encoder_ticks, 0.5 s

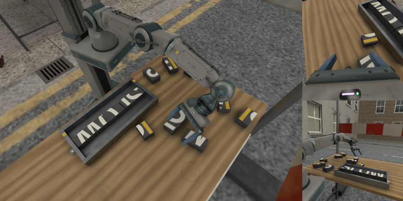R joints 14 76 -12 25 -30 94 109, 669 -328 105, -41 -55 -73, -81 58 1, 105. Torso joints 542. Base. Camera 715 -597 698, -28 48 -83, 88 47 -2
2206,2913,1916,2337,1712,3112,3289,105,542,0,0,2048

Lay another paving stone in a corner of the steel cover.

2157,2891,1917,2407,1663,2940,3172,108,542,0,0,2048
